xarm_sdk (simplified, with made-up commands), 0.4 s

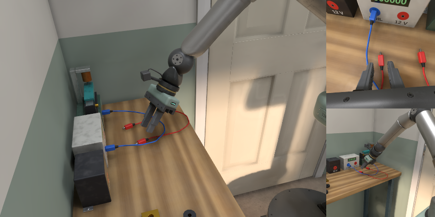R 714 -111 879, 55 17 -82, 30 -95 0, 26. Camera 798 536 1351, -17 -83 -54, -97 24 -5
arm.set_servo_cartesian([713.7, -110.8, 879.1, -180.0, -35.2, 17.4])
arm.set_gripper_position(200)

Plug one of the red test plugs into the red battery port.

arm.set_servo_cartesian([726.5, -106.9, 848.8, -180.1, -35.3, 17.4])
